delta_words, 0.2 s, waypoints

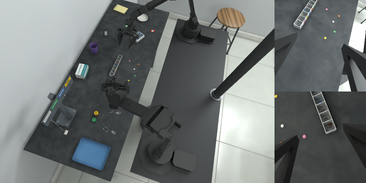R -34 968 847, -27 80 -54, -90 -1 44, 66. L -57 890 517, 10 62 78, 99 -2 -11, 66. Camera 1073, 5 89 45, 100 -6 0

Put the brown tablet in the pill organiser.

R right 13 up 14 away 11 tipnear 6 cw 4 tipleft 3 L right 0 tipaway 0
